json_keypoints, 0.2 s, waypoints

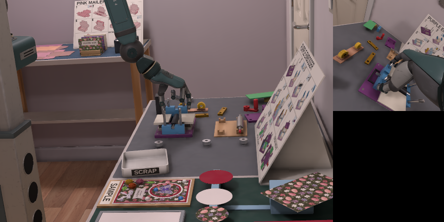R 224 -513 65, 16 -1 -99, 6 -100 2, 43, tips 15 8 124, 15 87 126, 6 45 62. Base. Camera -1467 -861 591, 93 21 -30, 20 -98 -8
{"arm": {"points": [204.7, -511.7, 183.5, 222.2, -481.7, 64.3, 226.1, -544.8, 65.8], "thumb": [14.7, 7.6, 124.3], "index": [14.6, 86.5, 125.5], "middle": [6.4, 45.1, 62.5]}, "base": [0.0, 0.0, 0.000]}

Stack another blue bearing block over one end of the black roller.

{"arm": {"points": [203.5, -511.7, 183.8, 221.8, -479.4, 65.0, 225.3, -545.9, 66.1], "thumb": [14.6, 3.9, 124.4], "index": [14.2, 89.7, 125.6], "middle": [6.4, 45.1, 62.4]}, "base": [0.9, 0.0, 0.000]}
